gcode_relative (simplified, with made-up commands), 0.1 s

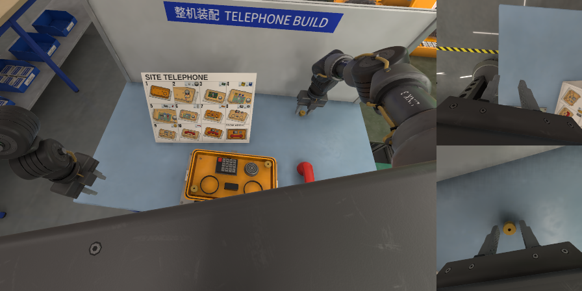R 580 -500 825, 1 0 -100, -28 -96 0, 43. L 330 340 972, 0 0 -100, 90 -44 0, 40. Base. Camera 112 -11 1559, 44 -8 -90, -17 -99 0

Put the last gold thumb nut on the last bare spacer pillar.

T1 G91 G1 X0.0 Y0.0 Z0.0 A0.0 B0.0 C0.0 S16.9
